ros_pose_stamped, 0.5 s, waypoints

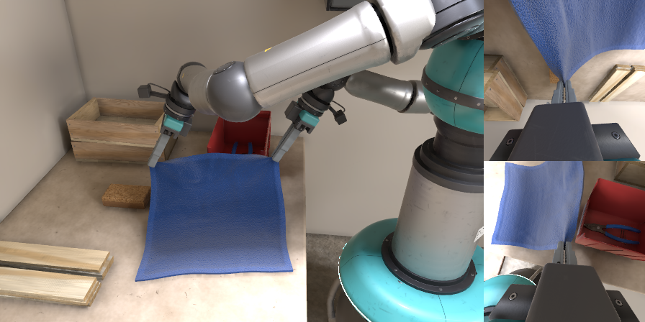R 350 137 134, 27 41 -87, 83 -56 0, 3. L 511 385 137, 28 39 -88, -83 56 -2, 3. Camera -259 715 647, 67 -52 -54, -61 -79 0
right_pose: {position: {x: 0.3498, y: 0.1372, z: 0.1344}, orientation: {x: -0.854, y: -0.453, z: -0.225, w: 0.122}}
right_gripper: {position: 0.0032}
left_pose: {position: {x: 0.5110, y: 0.3849, z: 0.1370}, orientation: {x: -0.456, y: 0.855, z: 0.108, w: 0.221}}
left_gripper: {position: 0.0034}

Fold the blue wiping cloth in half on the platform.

right_pose: {position: {x: 0.3492, y: 0.1269, z: 0.2194}, orientation: {x: -0.854, y: -0.453, z: -0.224, w: 0.122}}
right_gripper: {position: 0.0019}
left_pose: {position: {x: 0.5156, y: 0.3744, z: 0.2228}, orientation: {x: -0.460, y: 0.856, z: 0.106, w: 0.213}}
left_gripper: {position: 0.0026}
